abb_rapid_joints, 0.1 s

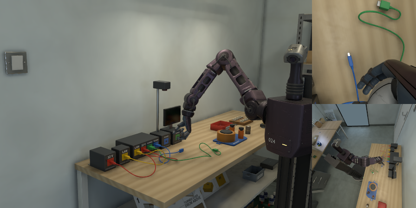R joints 5 137 -53 121 -46 23 18, 291 -489 105, 66 -38 -65, -47 47 -75, 20, tips 13 23 105, 20 56 105, 5 56 105, -8 33 55, -18 33 50. Torso joints 572. Base. Camera 1142 790 574, -48 -85 -20, -87 49 1
MoveAbsJ [4.7,137.2,-53.3,120.9,-46.3,23.1,17.6], vmax, fine, tool0;
g_MoveTo 20.3;
Set_thumb [12.9,23.0,104.8];
Set_index [19.8,56.1,105.2];
Set_middle [4.8,55.7,105.3];
Set_ring [-8.5,33.5,55.2];
Set_little [-18.1,33.1,49.7];
Set_torso [572.2];
Set_base [0.0,0.0,0.0];

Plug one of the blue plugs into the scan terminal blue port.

MoveAbsJ [-4.8,137.0,-45.4,113.9,-38.9,34.6,26.1], vmax, fine, tool0;
g_MoveTo 19.8;
Set_thumb [13.1,23.0,104.8];
Set_middle [4.8,56.1,105.3];
Set_ring [-8.5,33.4,55.1];
Set_little [-17.9,33.1,49.9];
Set_base [0.1,0.0,0.0];
